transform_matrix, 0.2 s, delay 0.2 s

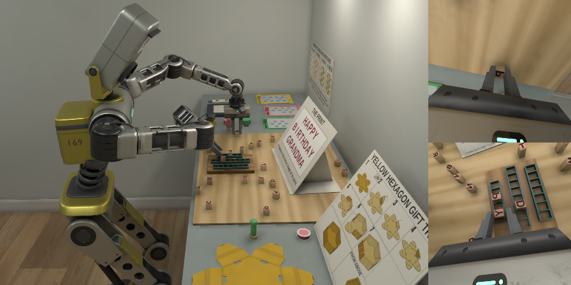R 422 137 51, 64 -9 -76, -14 -99 0, 29. L 536 354 34, 0 0 -100, -99 12 0, 19. Base. Camera 223 -1328 790, 11 90 -43, 99 -14 -3
right matrix: 0.756 -0.144 0.639 0.422 -0.110 -0.990 -0.092 0.137 0.646 -0.001 -0.764 0.051; gripper: 0.029
left matrix: -0.123 -0.992 0.001 0.536 -0.992 0.123 0.004 0.354 -0.005 -0.001 -1.000 0.034; gripper: 0.019
base: 0.000 0.000 0.000

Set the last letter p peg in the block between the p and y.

right matrix: 0.756 -0.144 0.639 0.423 -0.111 -0.990 -0.091 0.137 0.645 -0.002 -0.764 0.063; gripper: 0.028
left matrix: -0.123 -0.992 0.001 0.536 -0.992 0.123 0.004 0.354 -0.004 0.000 -1.000 0.047; gripper: 0.014
